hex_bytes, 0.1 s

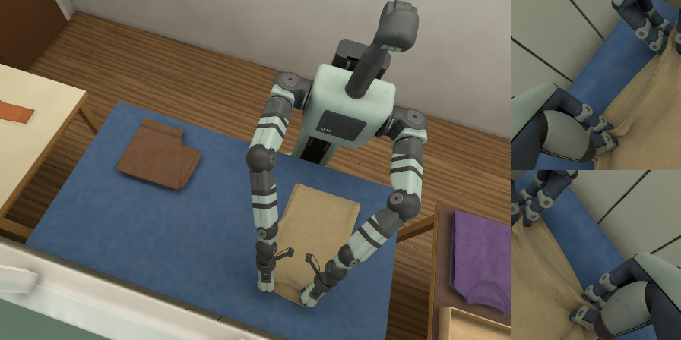R 138 1158 79, 13 99 -3, -6 -2 -100, 5, tips 15 21 104, 18 39 104, 4 38 105, -11 39 102. L 252 1157 44, -12 99 5, 52 2 85, 0, tips 13 -27 105, 18 -39 105, 3 -38 103, -10 -39 103. Base. Camera 1175, 7 91 42, 100 -7 0

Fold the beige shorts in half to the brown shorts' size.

80A7FA7CF800800800FFF80080080080080080080080080080080080080B80A7CD800800800FFF800800800800800800800800800800800800800800800
